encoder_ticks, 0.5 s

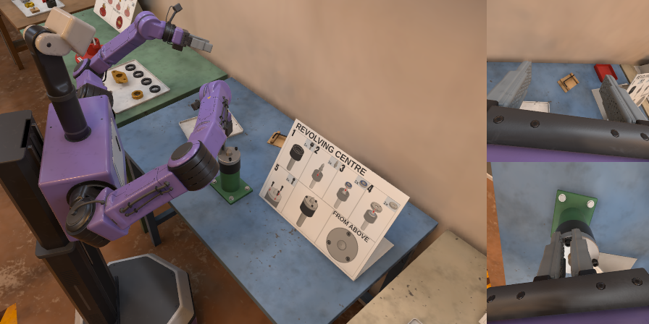R joints 121 9 73 91 93 94 -90, 433 52 980, 0 0 -100, 69 73 0, 13. L joints 143 110 73 130 65 72 16, 472 401 1152, 90 -18 -39, -3 -93 35, 94. Torso joints 681. Base. Camera 282 -899 1883, 17 68 -71, 97 -25 -1
3425,2145,2875,3089,3105,3121,1023,13,3676,3304,2880,3529,2785,2868,2227,94,681,0,0,2048

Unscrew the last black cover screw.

3436,2145,2861,3086,3123,3109,1833,13,3676,3305,2880,3530,2785,2868,2227,94,682,0,0,2048
